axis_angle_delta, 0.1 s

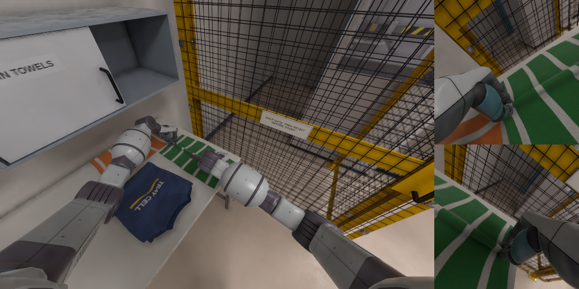R 633 -19 23, 3 -1 -100, 83 -56 3, 0, tips 22 43 154, 30 63 155, 6 63 153. L 857 295 23, 2 -1 -100, -83 55 -2, 0, tips 21 -41 154, 29 -62 155, 6 -61 153. Base. Head 0 46. Camera 115 0 764, 69 0 -72, 0 -100 0

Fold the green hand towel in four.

right position: 0.0 0.0 -0.4; rotation: -0.76 0.65 -0.02 0.2; thumb: 0.4 3.7 -1.5; index: -0.1 -2.4 -1.1; middle: 0.0 -1.0 -0.5
left position: 0.0 0.0 -0.5; rotation: -0.97 -0.21 -0.09 0.1; thumb: 0.4 -3.6 -1.5; index: -0.1 2.3 -1.1; middle: 0.1 0.9 -0.5
base: 0.0 0.0 0.0
